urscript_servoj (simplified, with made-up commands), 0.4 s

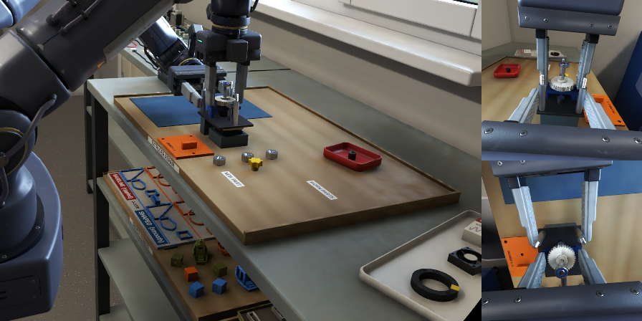R joints -21 58 28 65 -40 78 -36, 510 80 95, 0 0 -100, 100 0 0, 49. L joints 21 51 3 87 56 80 41, 510 116 80, 0 -99 -13, -100 0 0, 65. Torso joints 409. Camera 37 -844 405, 45 80 -39, 88 -46 8
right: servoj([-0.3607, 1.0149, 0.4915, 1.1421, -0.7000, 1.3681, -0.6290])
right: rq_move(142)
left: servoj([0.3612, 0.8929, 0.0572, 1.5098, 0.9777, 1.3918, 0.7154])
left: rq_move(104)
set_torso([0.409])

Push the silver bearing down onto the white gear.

right: servoj([-0.3759, 0.9885, 0.4992, 1.1050, -0.6826, 1.4252, -0.6448])
left: servoj([0.3606, 0.8945, 0.0559, 1.5087, 0.9749, 1.3898, 0.7150])
left: rq_move(126)
